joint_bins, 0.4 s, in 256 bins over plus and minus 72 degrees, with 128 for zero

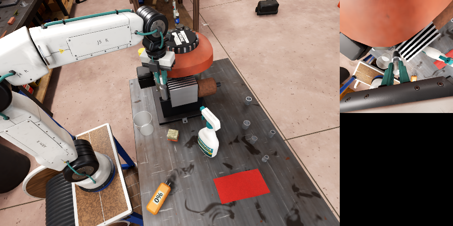R joints -10 -5 104 0 80 144, 666 47 318, 0 0 -100, 72 -69 0, 14. Camera 535 -453 795, 16 57 -81, 91 -40 -11

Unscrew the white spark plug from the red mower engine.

128 128 127 128 129 45 23
